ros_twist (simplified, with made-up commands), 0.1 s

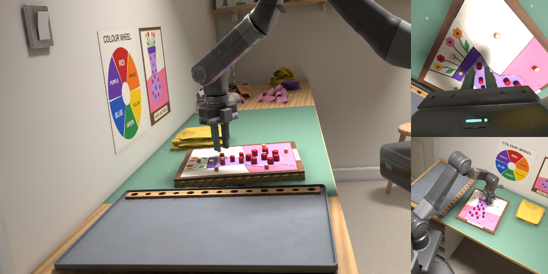R 528 -386 71, 0 0 -100, -87 -49 0, 23. Base. Camera 733 960 420, -12 -97 -23, -98 14 -10

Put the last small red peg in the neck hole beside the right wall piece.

twist: {linear: {x: -0.093, y: 0.078, z: 0.177}, angular: {x: 0.00, y: 0.00, z: 0.00}}
gripper: {position: 0.063}
cmd_vel: {linear: {x: 0.000, y: 0.000}, angular: {z: 0.00}}
